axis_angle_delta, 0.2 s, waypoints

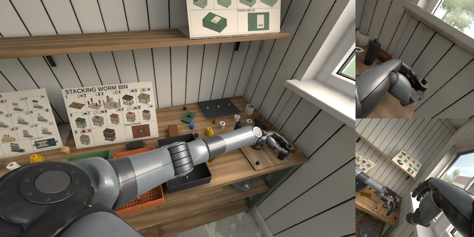R 358 -439 447, 44 37 -82, 64 52 57, 44, tips 16 16 123, 26 76 124, 6 77 125, -13 40 66. L 711 -177 78, -5 -94 -35, -100 4 1, 23, tips 20 -24 123, 25 -63 125, 6 -62 124, -14 -43 56. Base. Head 30 42. Camera 117 44 618, 65 37 -67, 50 -87 0

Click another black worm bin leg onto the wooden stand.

right position: 0.5 -0.2 -0.2; rotation: 0.41 0.91 0.01 0.2; gripper: 4.4; thumb: 0.0 -0.1 0.0; index: 0.0 0.1 0.0; middle: 0.0 0.1 -0.1; ring: 0.0 0.1 -0.1
left position: 0.2 -0.1 0.0; rotation: 0.58 -0.21 0.79 0.1; gripper: 0.8; thumb: -0.1 -3.0 -1.0; index: -0.1 1.7 -0.6; middle: 0.0 1.2 -0.5; ring: 0.0 0.0 0.0
